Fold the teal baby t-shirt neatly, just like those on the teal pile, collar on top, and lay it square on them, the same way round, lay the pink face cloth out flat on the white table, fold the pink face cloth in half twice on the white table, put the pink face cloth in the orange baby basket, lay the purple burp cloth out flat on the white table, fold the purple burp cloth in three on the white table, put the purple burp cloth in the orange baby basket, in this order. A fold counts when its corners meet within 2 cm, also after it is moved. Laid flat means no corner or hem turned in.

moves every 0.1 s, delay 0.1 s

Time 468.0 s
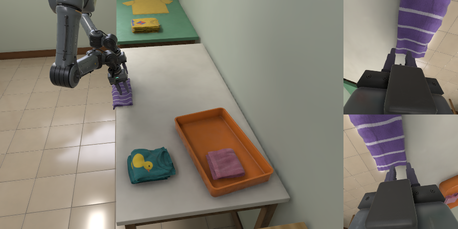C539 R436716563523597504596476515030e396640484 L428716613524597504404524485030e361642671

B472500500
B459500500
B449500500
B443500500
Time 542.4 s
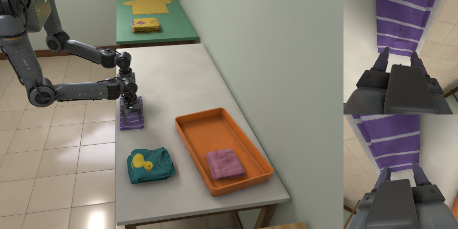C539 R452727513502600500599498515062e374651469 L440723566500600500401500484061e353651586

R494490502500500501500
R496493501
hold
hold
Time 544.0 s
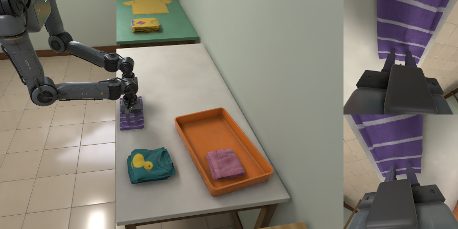C539 R451731514499600500599501515030e376651471 L443730566500600500401500484030e357651583

R500506500 L500505500
R500504500 L501504500
R500503500 L500503500
hold
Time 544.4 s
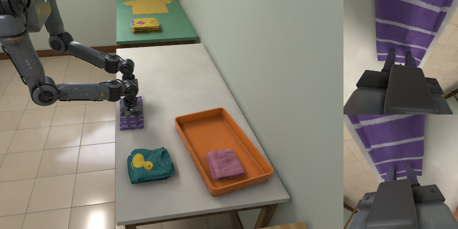C539 R451733514500600500599500515030e376651471 L443733566500600500401500484030e358651583

hold
L500501500
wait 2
R497501500 L498501500
R495501499 L495501499
R492501499e492500500 L491501499
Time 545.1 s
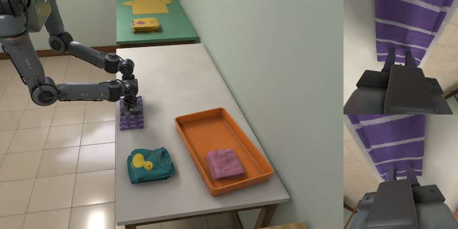C539 R451733515500600500599500515030e376651471 L443733566500600500401500484030e358651583

R489501498 L488501499
R486501498 L486501498
R485501497 L485501497
R484501497 L484501497
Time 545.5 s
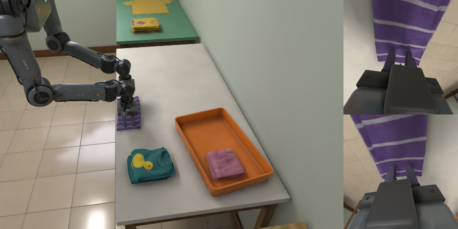C539 R446733514500600500599500515030e372651470 L438733566500600500401500484030e354651584

R483501498 L484501497
R485501498 L485501498e488500498
R488501498 L488501498
R491501498 L491501498
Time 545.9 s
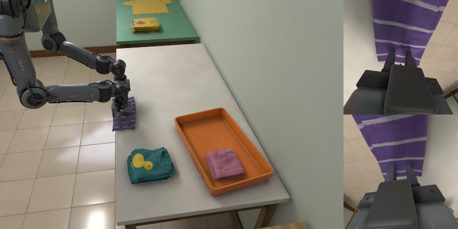C539 R440733513500600500599500515030e367651467 L431733565500600500401500484030e348651584

R494501499 L493501499
R496501499 L496501500
hold
hold
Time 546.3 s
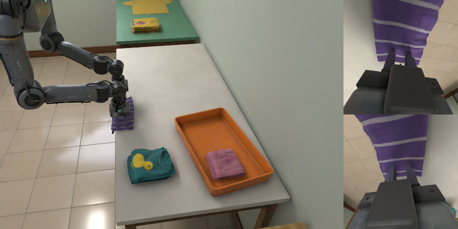C539 R438733512500600500599500515030e365651466 L429733564500600500401500485030e346651584

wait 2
R500500500 L499500500
R500498500 L499498500
R500496500 L499496500
R500494500 L500494500
R500489500500500498500 L500489500500500499500
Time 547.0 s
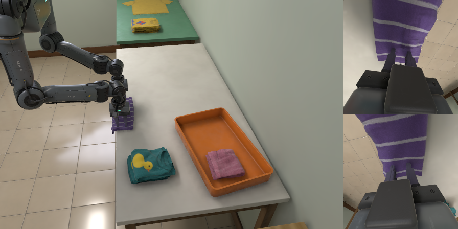C539 R437732512500600500599500515030e364651466 L429732564500600500401500485030e345651585

R499484500500500497500 L499484500500500497500
R495478499501500494500 L495478499501500494500
R491474498502500491500 L492474499502500492500
R487480498502500488500 L487480498502500488500
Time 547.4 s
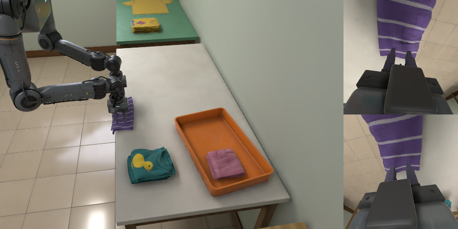C539 R437725512505600501599495515030e362651461 L428725564505600501401505484030e341651589

R485489498502500485500 L485489497502500485500
R481494498503500484500e507488450 L481495496502500485500
R480496497503500486500 L481497496502500485500e486491532
R481498497502500488500 L481498498502500488500e490492524
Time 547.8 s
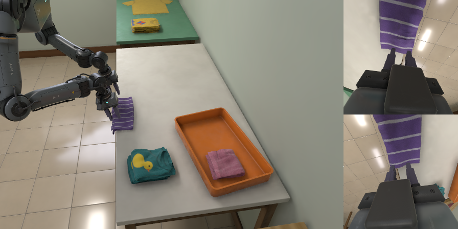C539 R430718511526596504595473515030e361647441 L422718563526597504405526485030e332648604

R484499497501500490500 L483498498502500490500
R487499498501500492500 L487499498501500492500
R489499499501500495500 L489499499501500494500
R493500499500500497500 L494500499
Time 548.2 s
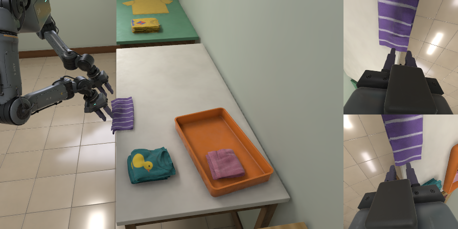C539 R423718510541591506590458514030e367643431 L414718562541591506410541486030e328645612

R498500499500500499500
L501500500
hold
R499501501500500500536 L499500500500500500536
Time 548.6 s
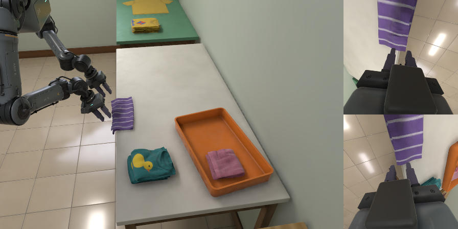C539 R421717510544590507589456514030e366642430 L413717561543590507411544486030e328645613

R498502501500500498500 L498502499500500498500
R496504500501500496500 L496504498501500495500
R494505500501500494500 L494505498501500494500
R493506499501500493500 L494505497501500494500
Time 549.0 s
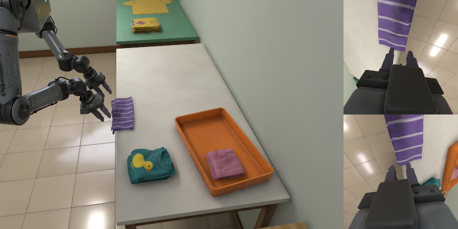C539 R420718510546588507587453513030e366643430 L412718561546588507413547486044e327645612

R493506501501500493500e498501502 L494506498501500493500
R492506500501500492500 L493507497501500491500
R492507501502500490500 L492508496502500490500
R491509501502500488500 L492508495502500489500
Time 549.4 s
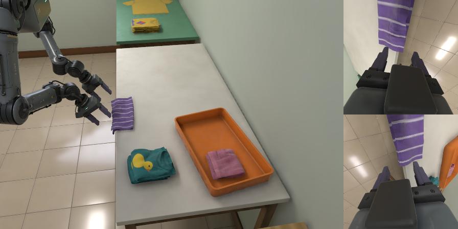C539 R417721510556582509581443513066e365643431 L409721560556582509419557487066e324644612

R493509501502500487500 L494509495502500487500
R495510503502500486500 L496510496502500485500
R498511504502500485500 L499511496502500485500
R500512504502500484500 L501512496503500484500
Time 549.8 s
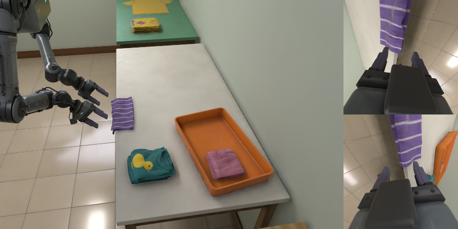C539 R414725511571570511569428511066e360645436 L406725558571569511432572489066e322644607

R502513504503500483500 L504512495503500483500
R503513505503500483500 L505513494503500483500
R504511505503501483500 L506512496503499483500
R506509504502501483500 L506509498502500484500
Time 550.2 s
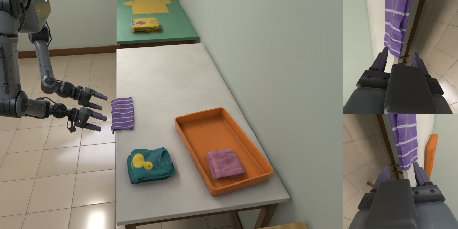C539 R414731513586549514548413507066e356648449 L407731556586549514452587493066e325647596

R508507503501500487500 L508507499502500488500
R511505503501500492500 L510505502502500492500
R515504501501500494500e500500526 L515503501501500494500
R516503502500500496500e500499520 L517502503501500495500
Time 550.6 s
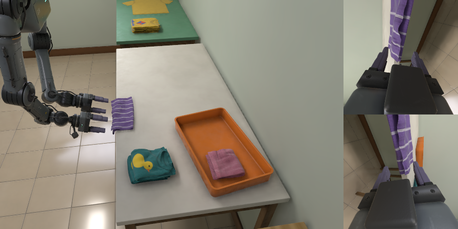C539 R418734515594530515530405504066e355650468 L411734555594530515470595495066e332649580

R513502502500500498500 L516501503
R514500501 L513501502
R512500501 L511501502
R510500501 L510500502
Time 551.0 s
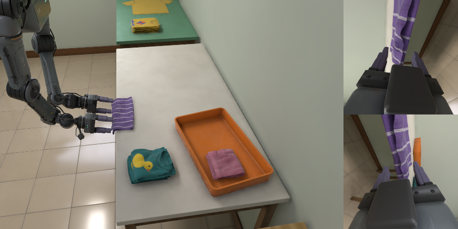C539 R425734516595526515525403504066e356650474 L418734556595526515475597496066e339649575

R509500501 L509500502
R508500502 L507500501
R506500501 L506500501
R505500501 L505500500
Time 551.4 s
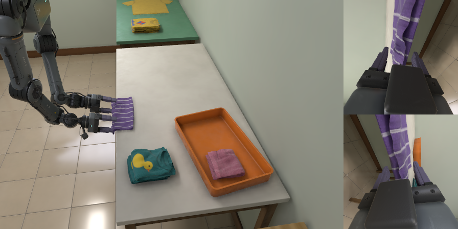C539 R429734516595526515525403504066e359650474 L422734557595526515474597496066e341650576

R505500501 L505500501
R504500501 L504499501
R502500500 L503499501
hold
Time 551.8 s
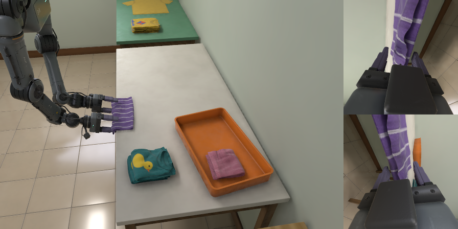C539 R431734516595526515525403504066e360650474 L424734557595526515474597496066e342650576

hold
hold
R500497502 L500498500
R499494503 L499495499
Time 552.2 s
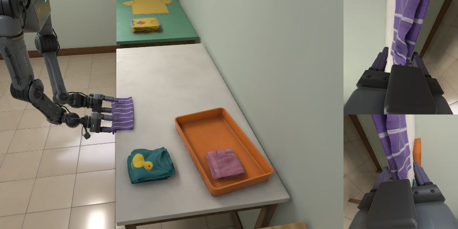C539 R431734516595526515525403504066e360650474 L425734557595526515474597496066e342650577

R496493503 L496493498
R493493502 L494493498
R493493501 L493493498
R494492500 L494492499
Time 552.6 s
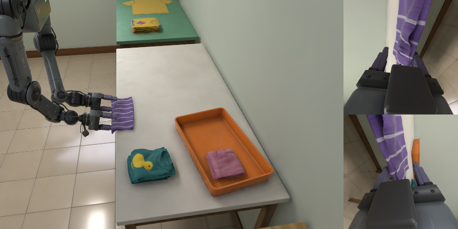C539 R429731518595526515526403504066e358651470 L423731557595526515474596496066e339650580

R495491499 L495490499
R496490499e492498486 L496490501
R499492497 L498492504
R502494494 L500495507
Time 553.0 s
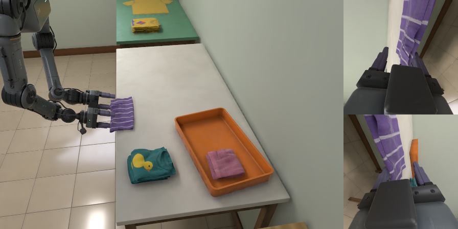C539 R427727517595526515526403504066e356650464 L421727557595526515474596496066e335650585

R505496492 L502497509
R505498492 L503498510
R506500492 L502499511e503501511
R506500492 L503500511
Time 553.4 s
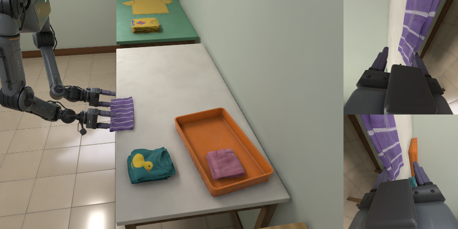C539 R429726514595526515526403504066e356650459 L421726561595526515474596496066e333650590

R506500492 L504500510
R505501493 L503500508
R503501496 L501500504
R501500499
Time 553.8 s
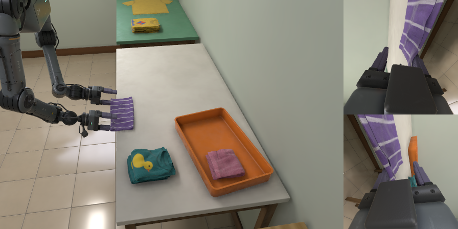C539 R431726511595526515525403504066e357650457 L423726565595526515474597496066e334650594

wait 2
R500500500500500500460 L500501500500500500460
R500500500500500500460 L500500500500500500460
R500500500500500500460 L500500500500500500460
hold
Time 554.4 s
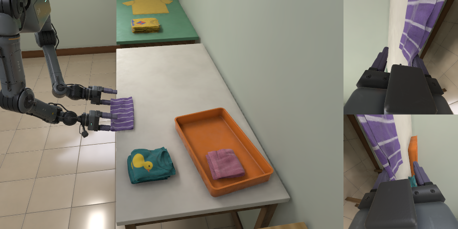C539 R431726511595526515525403504066e357650456 L423726565595526515474597496066e335650594

R500500500500500500460
R500500500500500500460 L500500500500500500460
R500500500500500500467 L500500500500500500460
L500500500500500500470
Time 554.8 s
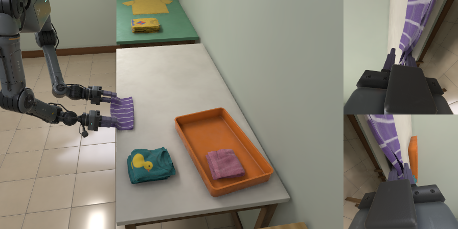C539 R431726511595526515525403504012e357650456 L423726565595526515474597496023e334650594

hold
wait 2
R499501500 L500501500
R499503500 L499503500
R499505500 L498505500
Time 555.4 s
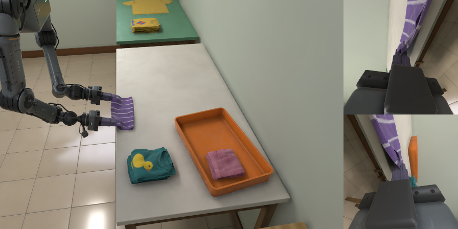C539 R431726511595526515525403504003e357650457 L423726565595526515474597496006e335650594

R498506500 L498506499
R498506500 L498505499
R498505499 L499505500
R499504500 L499504501
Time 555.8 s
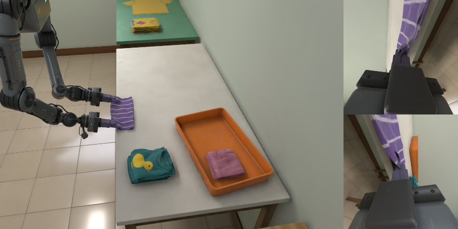C539 R430729511595526515525403504003e357650459 L422728565595526515474597496006e335650591

R500503500 L499503500
hold
hold
hold
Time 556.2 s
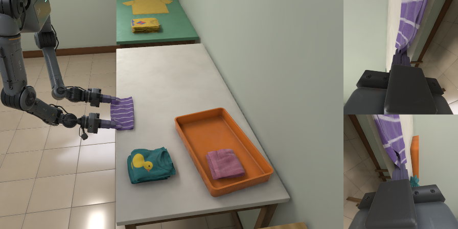C539 R430730510595526515525403504003e357650461 L421730565595526515474597496006e336650590

hold
R500499500500500501504 L501499500500500501504
R500498500 L501498500
R501497500500500502500 L501497500500500502500
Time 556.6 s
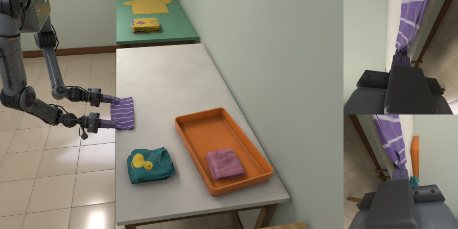C539 R430730510595527515526404504003e357650460 L421729565595527515473596496006e335650590

R501497501499500502500 L502497500
R502496500499500502500 L502497501499500502500
R503496500500500503500 L503495501499500503500
R504495501500500503500 L503494501500500503500
